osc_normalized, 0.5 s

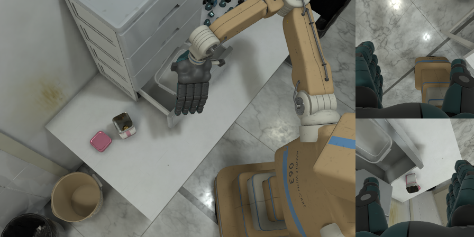R 438 -414 307, 24 15 -96, -14 98 12, 156, tips 0 -96 181, 43 93 184, 14 93 184, -14 93 184, -43 93 184. L 657 241 127, 0 0 -100, 0 -100 0, 156, tips 0 97 180, 43 -93 183, 14 -93 183, -14 -93 183, -43 -93 183. Camera 507 95 1477, -3 -32 -95, -100 9 0

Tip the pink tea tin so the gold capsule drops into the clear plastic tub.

[0.322, 0.212, -0.145, 0.142, -0.280, 0.052, -1.00, 0.000, 0.000, 0.000, 0.000, 0.000, 0.000, 0.000, 0.000, 0.000, 0.000, 0.000, 0.000, 0.000, 0.000, 0.000, 0.000, 0.000, 0.000, 0.000, 0.000, 0.000, -1.00, 0.000, 0.000, 0.000, 0.000, 0.000, 0.000, 0.000, 0.000, 0.000, 0.000, 0.000, 0.000, 0.000, 0.000, 0.000]
